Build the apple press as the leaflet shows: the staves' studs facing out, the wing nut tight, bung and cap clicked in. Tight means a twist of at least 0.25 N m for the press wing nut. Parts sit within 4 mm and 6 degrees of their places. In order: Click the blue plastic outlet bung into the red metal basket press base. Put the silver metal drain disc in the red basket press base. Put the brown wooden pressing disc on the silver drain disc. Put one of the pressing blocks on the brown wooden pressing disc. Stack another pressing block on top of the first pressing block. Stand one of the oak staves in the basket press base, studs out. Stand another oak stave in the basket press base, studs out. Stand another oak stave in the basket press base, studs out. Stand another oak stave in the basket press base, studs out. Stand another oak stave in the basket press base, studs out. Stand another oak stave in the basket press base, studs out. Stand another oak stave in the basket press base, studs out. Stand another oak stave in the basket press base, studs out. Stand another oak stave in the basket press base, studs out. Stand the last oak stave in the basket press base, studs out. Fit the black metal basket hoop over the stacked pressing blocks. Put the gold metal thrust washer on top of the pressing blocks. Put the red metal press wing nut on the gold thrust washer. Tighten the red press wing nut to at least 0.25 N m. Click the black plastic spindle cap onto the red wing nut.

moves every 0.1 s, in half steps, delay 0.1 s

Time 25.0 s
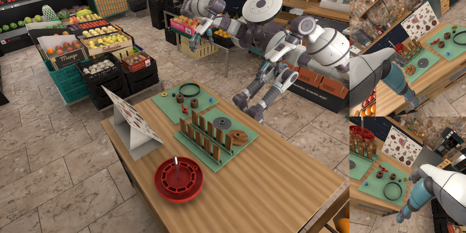C543 R532657586500600501411500455119t521486652i530630654m506630655e515632703 L608657490500600500589500546119t521514652i530370654m506370654e721671479

hold
R500496500 L500496500
R502488501e490512490 L502488501e502488501
R502474501e486514482 L502476501e506474502
R500466500e486508479 L502466501e508460503
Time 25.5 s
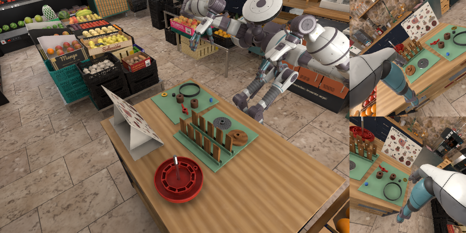C543 R532655586500600501411500455119t521486652i530630654m506630655e515632702 L608656490500600500589500545119t521514652i530370654m506370654e721670479

R500458500e490496480 L502454501e511450506
R502456501e494488482 L500454500e511448506
R502456501e496484486 L500458500e511450506
R500458500e499478489 L500460500499500502500e509454505
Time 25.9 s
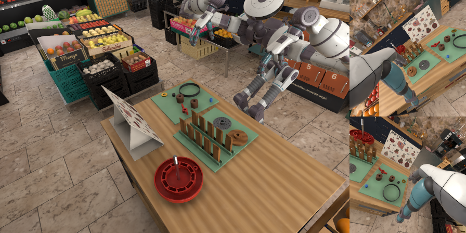C543 R532646586500600501411500455119t521486652i530630654m506630655e512632698 L608647490500600500589500545119t521514652i530370654m506370654e723660480

R500460500e499476489 L500458500e509454505
R500456500500500503500e500474490 L500454500e511448506
R500460500e499476492 L500460500e508452506
R500460500e499476492 L502460501e508452506
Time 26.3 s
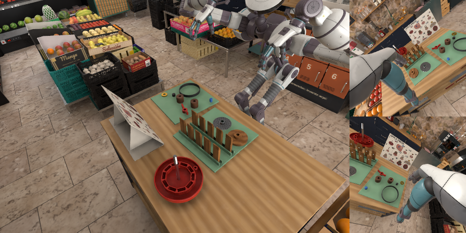C543 R532637586499600501411499455119t521486652i530630654m506630655e512627696 L608638490499600499589501545119t521514652i530370654m506370654e725650482

R500460500e501472493 L500460500e508454503
R500454500e501468493 L500452500e509444507
R500456500e502470494 L500456500e509446507
R500462500e502474494 L500462500e508454506
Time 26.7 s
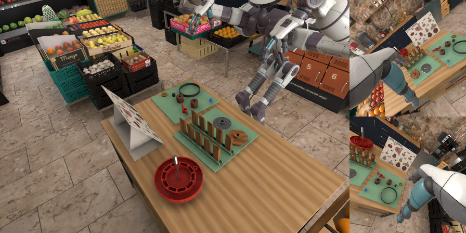C543 R532628586499600501411499455119t521486652i530630654m506630655e512622695 L608629490499600499589501545119t521514652i530370654m506370654e726639483

R500468500e501478496 L500470500e508464503
R501462498e502474494 L500462500e509456505
R501462498e502472494 L500460500e511452506
R502460501e504472495 L500460500e511450506
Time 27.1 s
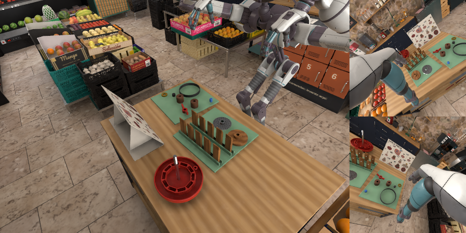C543 R532621586499600501411499455119t521486652i530630654m506630655e513616693 L609621490499600499589501545119t521514652i530370654m506370654e728629484

R499460502e502472497 L502460501e511450506
R500458500e504470495 L500456500e514444508
R500460500e504472495 L500458500e514442508
R500460500e505474494 L500460500e515440510
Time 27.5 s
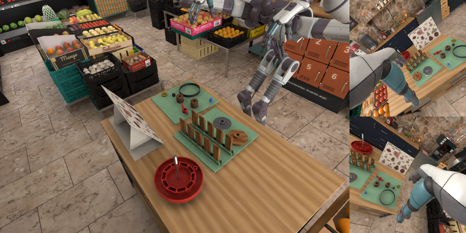C543 R533612586499600501411499454119t521486652i530630654m506630655e514610692 L609612490499600499589501545119t521514652i530370654m506370654e730618486

R498462499e505474497 L498464499e515440510
R498474499e505482497 L497472498e515446510
R497488498501500498500e501500493 L497486498e511462506
R497500498e497516488 L496498499501500498500
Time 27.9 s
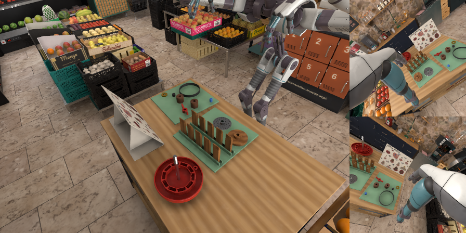C543 R532605586499600501411500455119t521486652i530630654m506630655e515605691 L608606490499600499589501545119t521514652i530370654m506370654e733605488

R497504498e498510493
Re498504499
hold
hold
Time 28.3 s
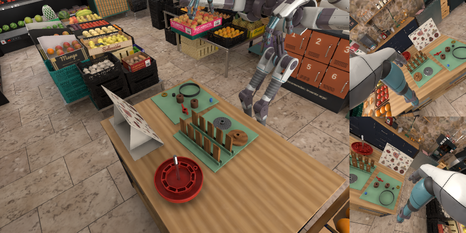C543 R532606586500600501411501455119t521486652i530630654m506630655e514607690 L608606490500600500589500545119t521514652i530370654m506370654e734602489

hold
L501502498
L500508490502498501500
L498518480502494501500
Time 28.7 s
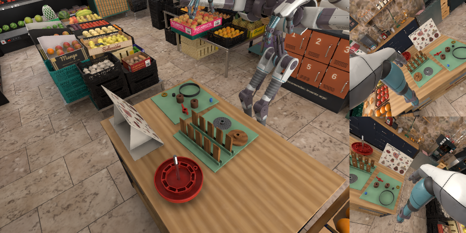C543 R532606586500600501411500455119t521486652i530630654m506630655e514607690 L608606490500600500589500546119t521514652i530370654m506370654e734602489

L498530470502490501500e498530493
L498542468503488500500e493540489
L494550462504486501500e488554486
L488562460506484499500e485562483
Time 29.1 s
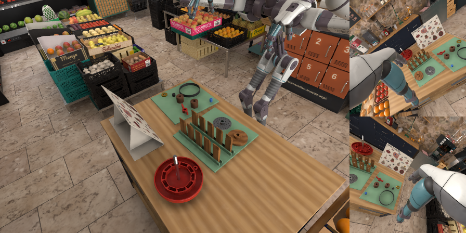C543 R532606586500600501411500455119t521486652i530630654m506630655e514607690 L608613484499600502586500552119t521514652i530370654m506370654e733609487

L482572458506484499500e478566483
L474578462504482498500e470572479
Re500502500 L465584467503482500500e462576480
L459586475503484500500e452580483
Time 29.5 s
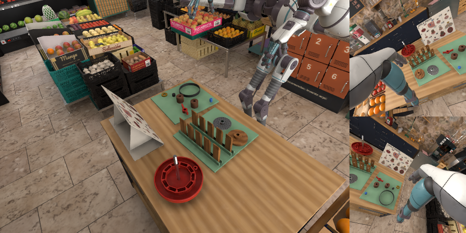C543 R532606586500600501411500455119t521486652i530630654m506630655e514607690 L603628476499600507579497562119t521514652i530370654m506370654e728624483

L450592483502486497500e445582482
L439582493500486497500e434574484
L431580504498488499500e424570486
L428576514497490498500e420566488
